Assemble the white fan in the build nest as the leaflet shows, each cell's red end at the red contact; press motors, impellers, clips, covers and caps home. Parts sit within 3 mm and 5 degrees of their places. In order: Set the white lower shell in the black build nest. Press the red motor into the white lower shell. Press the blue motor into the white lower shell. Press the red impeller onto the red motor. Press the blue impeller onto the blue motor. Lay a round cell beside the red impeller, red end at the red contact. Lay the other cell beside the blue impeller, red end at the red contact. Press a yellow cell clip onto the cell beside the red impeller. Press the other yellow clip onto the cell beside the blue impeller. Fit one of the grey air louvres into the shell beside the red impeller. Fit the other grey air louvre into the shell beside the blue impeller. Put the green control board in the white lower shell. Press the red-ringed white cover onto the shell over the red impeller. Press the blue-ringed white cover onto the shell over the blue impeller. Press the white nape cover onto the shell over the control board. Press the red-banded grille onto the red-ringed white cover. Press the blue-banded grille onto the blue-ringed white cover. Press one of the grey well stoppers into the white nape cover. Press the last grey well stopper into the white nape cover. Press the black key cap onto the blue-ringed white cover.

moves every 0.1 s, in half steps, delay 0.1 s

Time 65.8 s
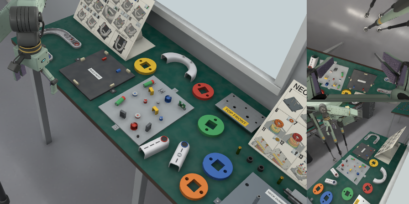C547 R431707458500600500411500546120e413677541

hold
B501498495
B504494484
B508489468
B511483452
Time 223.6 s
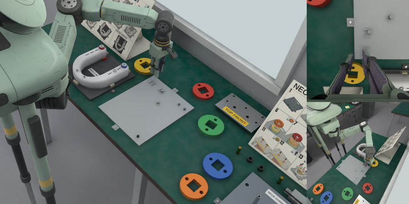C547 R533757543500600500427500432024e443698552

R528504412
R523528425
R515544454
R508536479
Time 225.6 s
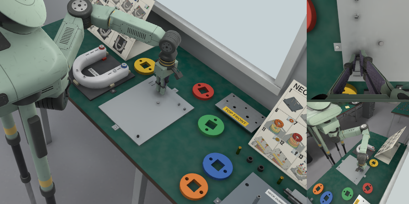C547 R539767525500600500427500432010e453700552

R498472499
R489442500
R459420506
R424416510
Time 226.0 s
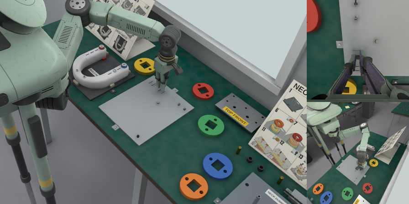C547 R537759526500600500427500432009e451698551

R392438516
R372468519
R360490521
R359498518
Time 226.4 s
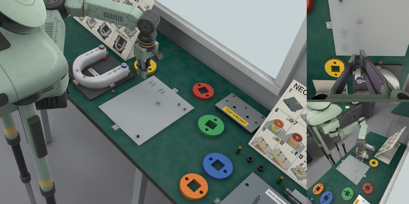C547 R518748528501600501427501432009e429692550

R357502518
R359502518
R361502519
R358502520
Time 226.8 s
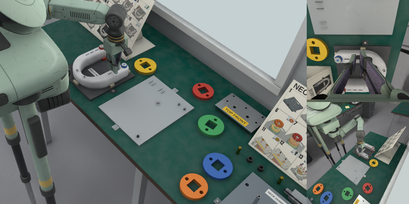C547 R485748533501600501427501432009e398697542

R361504519e370520401
R365508519e383512389
R384518515
R417526510
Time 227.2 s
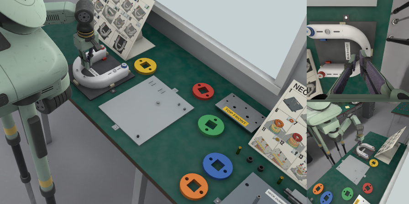C547 R456749537501600500427501432009e371702523

R457522506
R486512503
R497506501
hold
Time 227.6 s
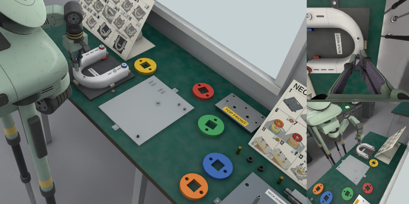C547 R448753538500600500427500432009e363708514

hold
hold
R503502499504500506500
R503502499511500510500
R501502496515500512500
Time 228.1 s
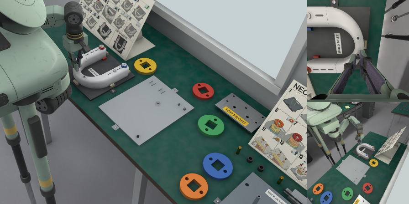C547 R448753538499600501427500432009e363707514

R501504496513500511500
R501506498508500507500
R502508501
R500512500
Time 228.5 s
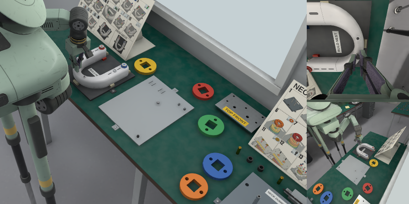C547 R449754537491599510427500432009e365702516

R500514500
R500520500
R499526502
R499526502
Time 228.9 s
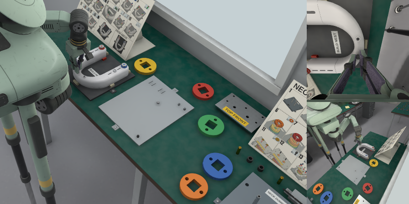C547 R449756537491599510427500432009e365703516

R500524500
R500514500
R500504500
R500496500
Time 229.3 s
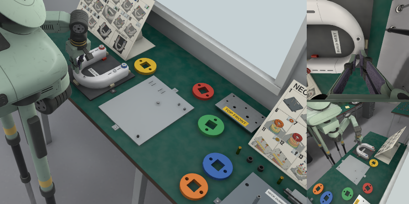C547 R449756537491599511427501432009e365703516

R500492500
R500490500
hold
hold
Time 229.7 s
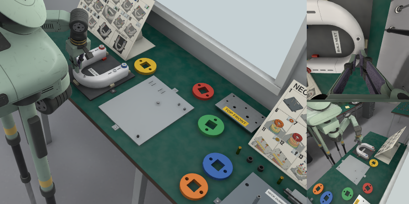C547 R449755537491599510427500432009e365703516

hold
R501504498
R501510498500500500512
R500508500
hold
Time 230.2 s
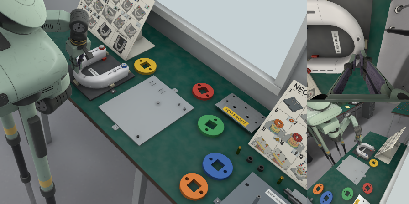C547 R449756537491599510427500432011e365703516

hold
hold
hold
hold
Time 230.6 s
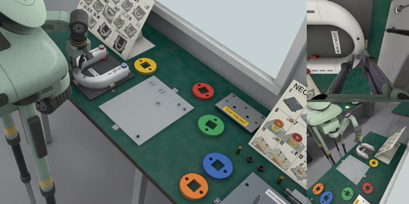C547 R449756537491599510427500432021e365703516

R512480496
R532460488498500499500
R573460476
R607476465497500497500
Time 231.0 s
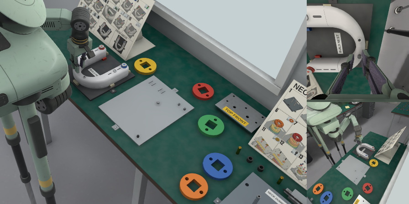C547 R450753537491599510427500432021e368700518

R626490459495500496500
R629496456495500496500
R629500456495500496500e636480578
R632500455496500494500e642500572
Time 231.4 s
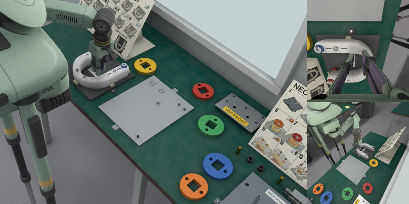C547 R476749528493599507427500432021e391690535

R631502457496500494500e641500556
R631502457496500494500e647518548
R634502454494500493500e649524536
R632508455494500493500e639516517
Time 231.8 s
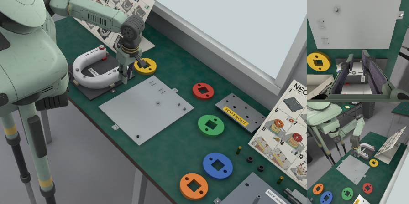C547 R500748520495600505427500432021e422690548

R629524458496500494500
R614546463498500495500
R580566474498500495500
R541570487
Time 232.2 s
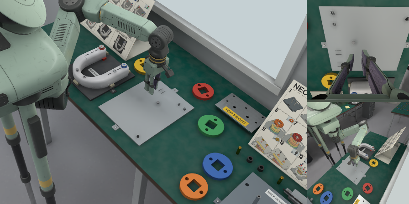C547 R530753510498600501427499432021e450693550

R514548497
R504522501
hold
R499502502
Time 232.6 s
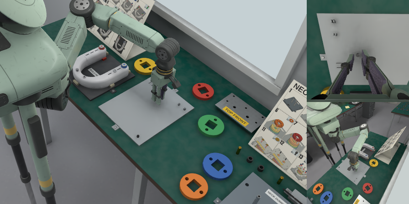C547 R535763508499600500427500432021e456698550

hold
hold
hold
R500510500
R500520500500502500500
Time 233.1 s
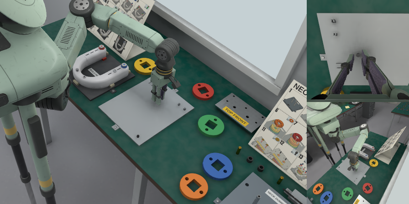C547 R535763508500600500427500432021e455698550

R500522500
R500516500500500500479
hold
R500502500
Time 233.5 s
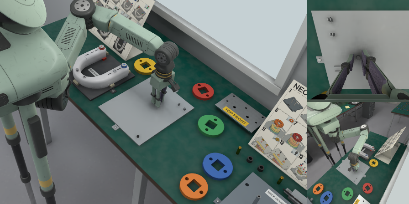C547 R535767508500600500427500432019e456700551

R500500500500498500500
hold
hold
hold
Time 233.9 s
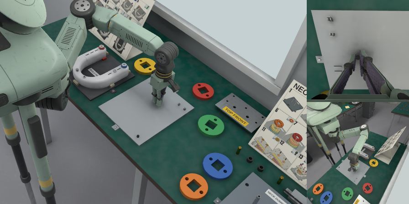C547 R535767508500600500427500432010e456700551

hold
R498476499
R493450502
R471426509
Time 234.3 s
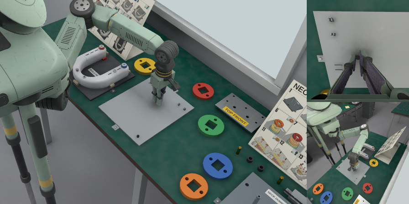C547 R535764508500600500427500432009e455699550

R441418516
R411434523
R390460528
R380484530
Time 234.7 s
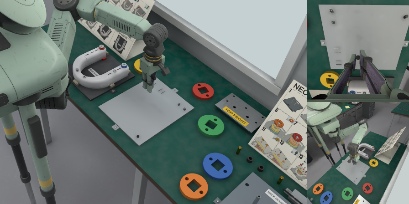C547 R521750512501600500427501431009e442692550

R375496533
R375500533
R373502532
R376502531
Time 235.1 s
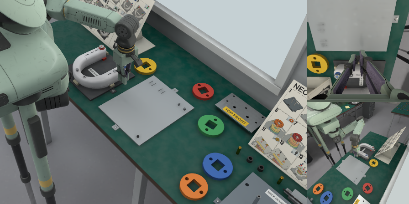C547 R495748519501600500427501431009e413696548

R373502532
R375504533e360520417
R380510530e370514403
R404518524e400500408
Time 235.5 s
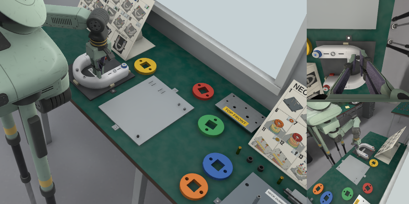C547 R469749525501600500427501431009e384703535

R432526517e433502428
R465522508e467500462
R488512504
R499504502
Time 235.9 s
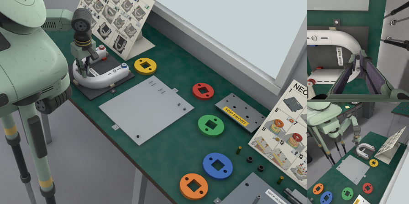C547 R457753528500600500427500432009e368704520

hold
hold
hold
R501502498
R501506498501500498500
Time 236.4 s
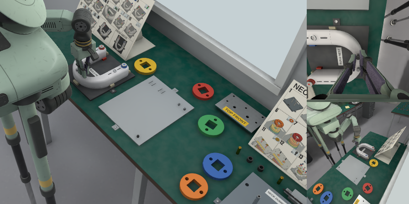C547 R457753528500600500427500431009e368704520

R500514500
R498520499
R498526499
R500526500
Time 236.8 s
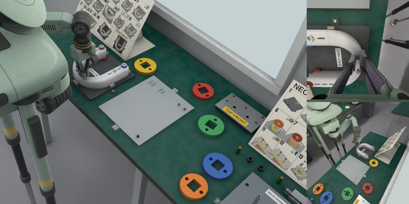C547 R457756528501600501427501431009e368706520

R501528498
R501524498
R501516498
R501504498
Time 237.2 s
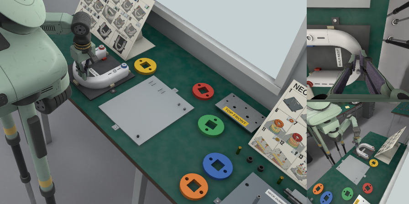C547 R457756528501600502427502431009e367706520

R501496498
R501492498
R500490500
R500494500
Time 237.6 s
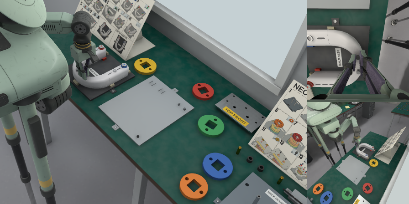C547 R457756528500600501427501431009e368706520

hold
hold
hold
hold
